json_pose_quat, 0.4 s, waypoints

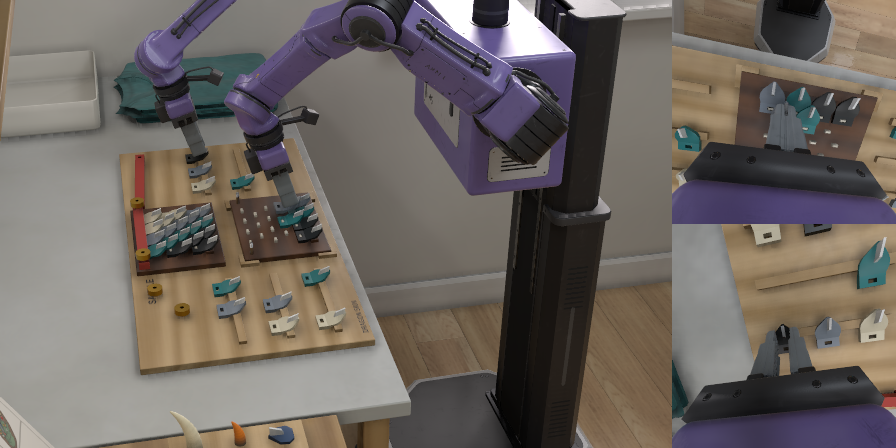R 533 -305 43, -29 0 -96, 1 100 0, 18. L 398 -39 53, -29 0 -96, 1 100 0, 3. Base. Camera 707 1709 1044, -19 -84 -51, -98 22 0
{"right": {"position": [0.533, -0.305, 0.043], "rotation": [0.147, -0.003, -0.989, 0.000], "gripper": 0.018}, "left": {"position": [0.398, -0.039, 0.053], "rotation": [0.146, -0.006, -0.989, -0.001], "gripper": 0.003}, "base": [0.000, 0.000, 0.000]}

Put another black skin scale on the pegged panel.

{"right": {"position": [0.532, -0.305, 0.035]}, "left": {"position": [0.397, -0.038, 0.045], "gripper": 0.000}}
